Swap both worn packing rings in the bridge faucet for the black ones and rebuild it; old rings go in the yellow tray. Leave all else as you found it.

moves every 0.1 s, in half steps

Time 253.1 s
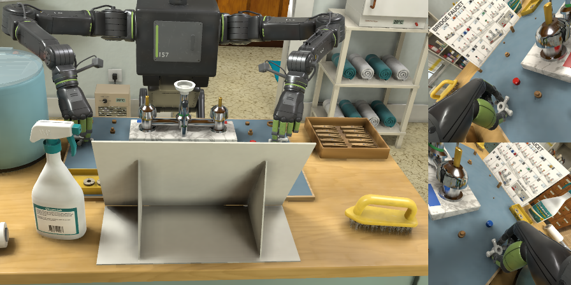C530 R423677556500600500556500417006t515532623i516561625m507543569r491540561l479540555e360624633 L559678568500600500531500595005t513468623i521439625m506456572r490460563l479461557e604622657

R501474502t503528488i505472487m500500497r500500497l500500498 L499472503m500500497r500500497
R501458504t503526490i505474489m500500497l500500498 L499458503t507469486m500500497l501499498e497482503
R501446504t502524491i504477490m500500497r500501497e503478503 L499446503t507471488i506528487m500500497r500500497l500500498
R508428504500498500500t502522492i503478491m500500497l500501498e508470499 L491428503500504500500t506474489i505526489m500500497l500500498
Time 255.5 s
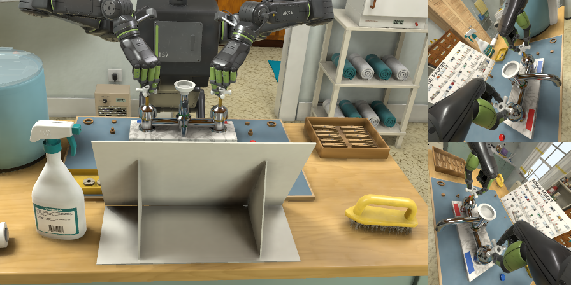C530 R465645570500600500571500430007t515531623i515561625m506545563r490543556l478542551e379604622 L516645574500600500561500579007t517469624i517439625m507455562r490457556l478458551e588603642

R499508496 L499506496
R499506496 L501506496
R500508500t503522492i504479491 L500508500
R501510502 L501510504t502479492i504521491
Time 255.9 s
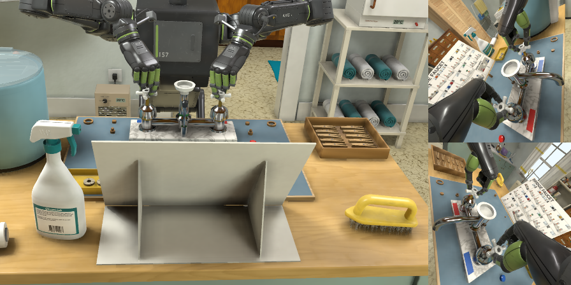C530 R465646569500600500571499430007t515531624i516561625m506545563r490543556l478542551e380604621 L515647573500600500561500579006t517468624i515438625m507455562r490457556l478458551e587604642

R499522504t503521493i504480492 L501516504t501480493i504520492
R499532504t503522492 L499524503t501481494i504519493
R499538504t504524491i502478491 L498522501i503518493
R501538504t504527490i502475489 L500516500
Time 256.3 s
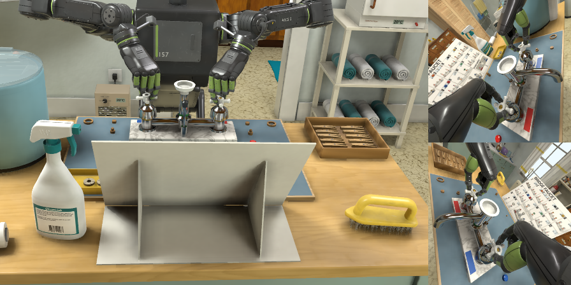C530 R465651570500600500571500430007t514531624i517561625m506545563r490543556l478542550e379606620 L515652573500600500561500579007t517469624i517438625m507455562r490457556l478458551e588605641

R501508502t504524491i503477490 L501506502
Rt503523491 Lt501482493
Rt503523492i504478491 Lt501481493
hold
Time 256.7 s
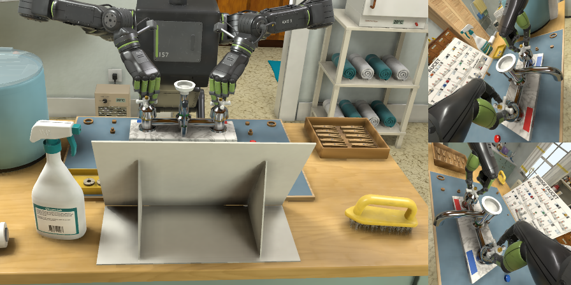C530 R465653570500600500571500430007t514531624i516561625m506545563r490543556l478542550e379607620 L515653573500600500561500579007t517469624i515439625m507455562r490457556l478458551e588606641

Rt502517495i503483494 Lt501485495i502514495
Rt501506498i501494498 Lt501495499i501505499
R498494501t500499500i500501500 L499496503t500501500i500499500
R498486501t500497500i500503500 L499486503t500503500i500497500
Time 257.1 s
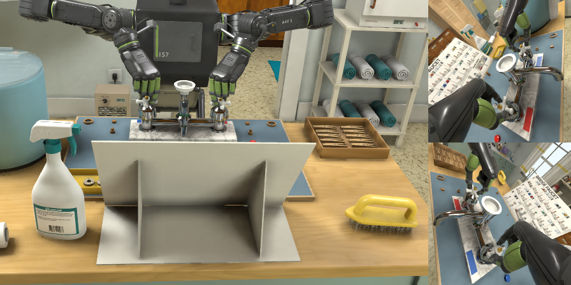C530 R465653570500600500571500430009t514530624i516562625m506545563r490543556l478542550e379607620 L515653573500600500561500579008t517470624i515438625m507455562r490457556l478458551e588606641

R499474503t500495500i500505500e504486505 L499476503t500505500i500495500
R501462504t501492500i500508500m500499505r500498504l500499503 L501462502t500508500i500492500m500501505r500502504l501502502
R496454501t501494500m500499504r500499504 L504454501t499506500m500501506l500501503
R478462484500504500500t501497500m500500506r500498507l501498506 L523462492500494500500m500499507r500502507l501502506e501488510
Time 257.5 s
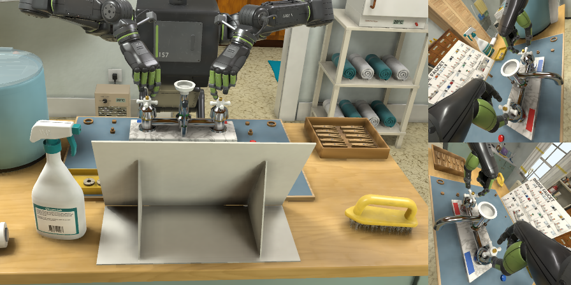C530 R465647570500600500571500430017t514524624i516568625m506544565r490542558l478541552e379604622 L516647573500600500561500579017t516476624i515431625m507456565r490458557l478459552e588604642

R455478467500510500500m500500506l500499503 L545478483500488500500m500500506r500500504e510496516
R435506453500518500500m500500506r500500504l501498503 L567508475500480500500m500500505r500500502l500501502e521512518
R426530445500522500500m500500505r500500502l500499503 L579534471500476500500m500501504r500500502l500500502e527524516
R428552444500522500500m500500502r500500502 L574556470500474500500e526526514
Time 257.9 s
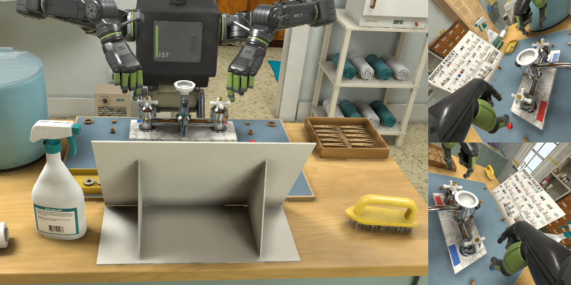C530 R452646560500600500563500422020t515522624i516571625m506544573r490541564l479539557e376607623 L529647568500600500550500586021t516478624i515428625m507456573r490459563l478461557e591606645

R437570452501522502500m500500502 L563572474500472500500e520526510
R450582464498524501500m500500501r500500502l500501501 L547582482498472501500r500500502l500500502e515524506
R464584476498524501500 L532580489498474501500
R479568488498518501500 L516564497500478500500
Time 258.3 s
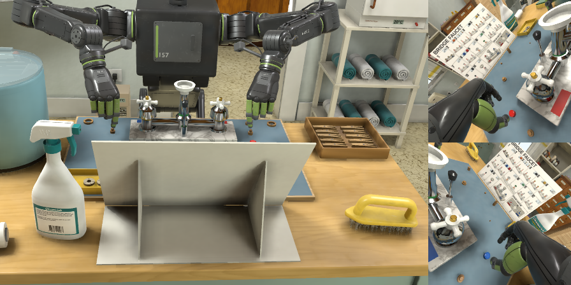C530 R441663551500600500549500413020t515522624i516572625m506543574r490541566l478539559e372613623 L540664563499600500532500595021t516478624i515428625m507457574r490459565l478461559e595611647

R492548496498512501500 L506544500499484498500r500501501
R498524501500508500500 L501522502l501500500
Rr500499500 L501506502500498500500
hold
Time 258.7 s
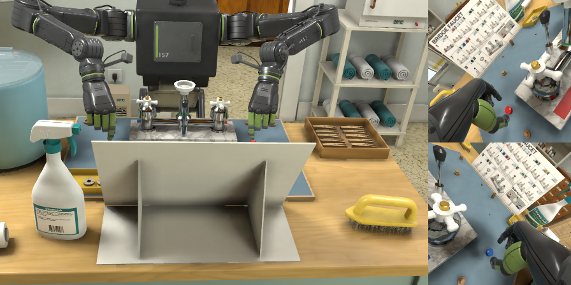C530 R440670550500600500543500410020t515522624i516572625m506543574r490541566l478539559e372615622 L541670563500600500525500597021t516478624i515428625m507457574r490460566l479461560e595613646

hold
R501498502 Lt499501500i500499500m499500501
Lt499508502i501491502m499499510
Lt499520502i503480502m498486535
Lt500528500i505475500m498463547
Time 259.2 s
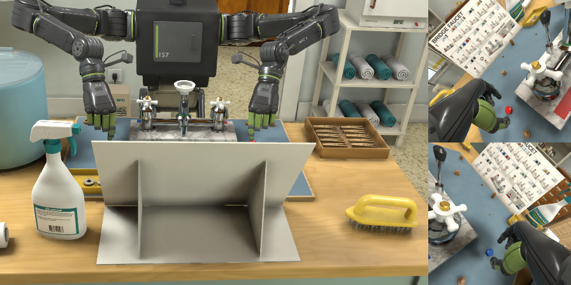C530 R440670550500600500543500410020t515522624i516572625m506543574r490540566l478539559e372615622 L541670563500600500525500597034t515486626i516419627m506456587r490460566l479461560e595613646

Lt501526497i504477497m499442539
Li506485497m502450518
Li504491498m502473503
Lm502489499
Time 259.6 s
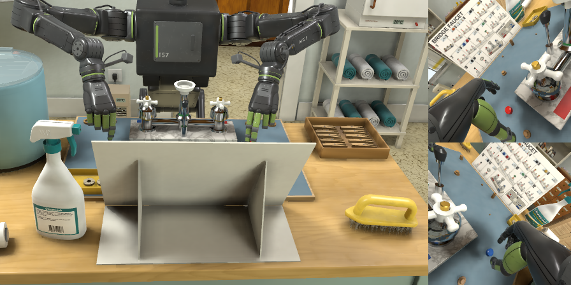C530 R440670550500600500543500410020t515522624i516572625m506543574r490540566l478539559e372615622 L541670563500600500525500597096t515511623i523395624m506398626r490460566l479461560e595613646

hold
Lm500497500
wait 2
Rt500499501i499501501
Rt500493502i500508502m500502507
Rt500481502i502517502m499511532
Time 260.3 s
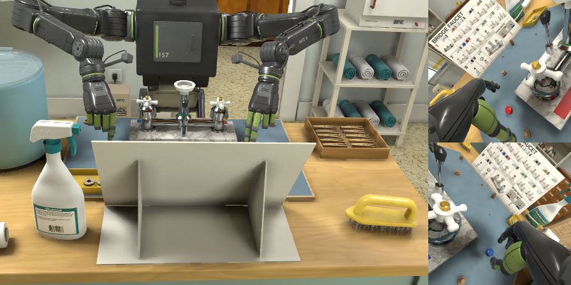C530 R440670550500600500543500410023t515520625i515574626m506544575r490540566l478539559e372615622 L541670563500600500525500597096t515512623i524394624m506394625r490460566l479461560e595613646

Rt500472500i505528500m499539548
Rt500473497i505525497m499552542
Ri503514498m501552520
Ri504507499m501528503
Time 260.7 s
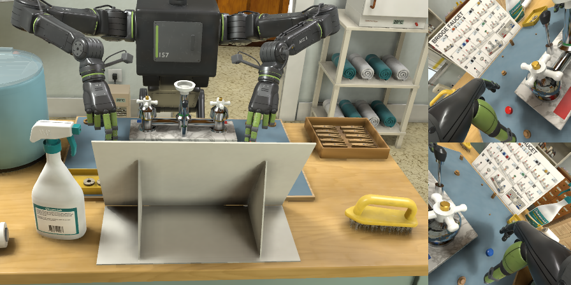C530 R440670550500600500543500410092t515491624i520603625m505592626r490540566l478539559e372615622 L541670563500600500525500597096t515512623i524394624m506394625r490460566l479461560e595613646

Rt500497499m501514499
hold
hold
Ri501502499
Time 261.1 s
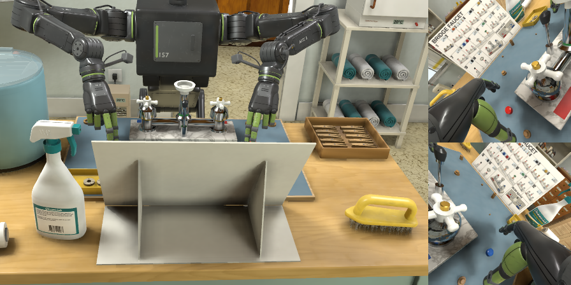C530 R440670550500600500543500410096t515488623i523603625m506606625r490540566l478539559e372615622 L541670563500600500525500597096t515512623i524394624m506394625r490460566l479461560e595613646

hold
hold
hold
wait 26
R500520506t500515502i500493500m500490501 L499500503t500485501i500513501m500510500
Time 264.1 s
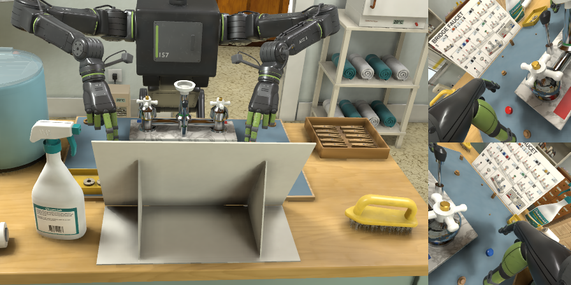C530 R440670550500600500543500410096t515488623i524601626m506606625r490540566l478539559e372615622 L541670563500600500525500597096t515512623i524394624m506394625r490460566l479461560e595613646

R501540508t500517502i500491500m500487501e497508499 L499504503t500483501i500516501m500512500
R500540506t500515501m500488500 L499512504t499484501i500514501m500512500
R501526502t500510500i500492499m500489500 L501516504t499486500i500512500m500512500
R501512502t500511500i500490500m500489500 L501522504t500485500i500512500m500512500
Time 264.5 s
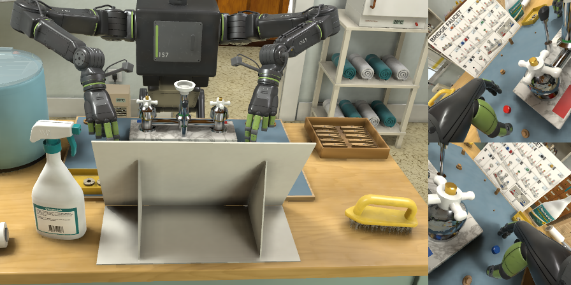C530 R440677551500600500543500410074t515504625i523592626m506593626r490540566l478539559e372617622 L541672563500600500525500597072t515495624i524410625m506406625r490460566l479461560e595613646

Rt500513500i500490500m500488500 L501526504t500486500i500511500m500512500
Rt500512500i500489500m500488500 L499524503t500489500i500512500m500512500
Rt500509500i500489500m500488500 L501518502t500498500i500505500m500512500
Rt500500499i500499499m500498499 L499508503t500499500i500505500m500505500
